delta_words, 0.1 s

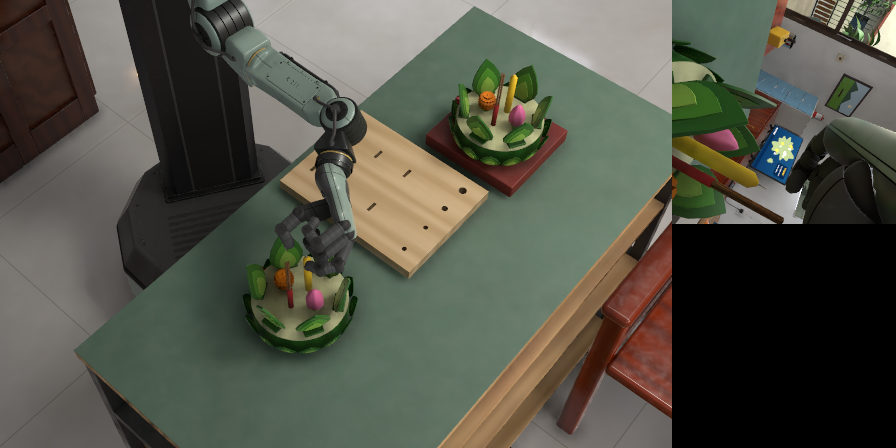R -80 1300 857, -73 24 -64, 66 2 -75, 22, tips 22 27 129, 22 84 131, 8 53 88, -13 48 79. Base. Camera 1480, -1 81 58, 100 1 0

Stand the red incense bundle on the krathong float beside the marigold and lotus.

R right 6 up 10 away 18 tipaway 0 open 15t498488512i498510507m500500502r500500501
